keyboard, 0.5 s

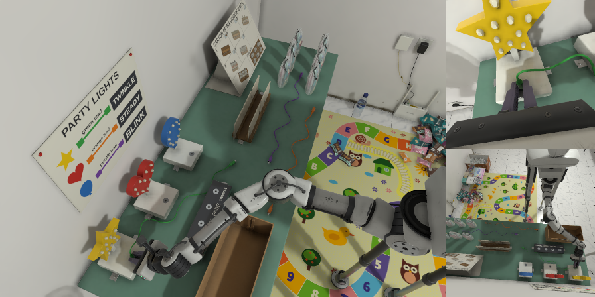R -287 1051 329, -71 65 28, 37 1 93, 11. Base. Camera 1105, 0 80 59, 100 0 0

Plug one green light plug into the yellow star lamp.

> z17
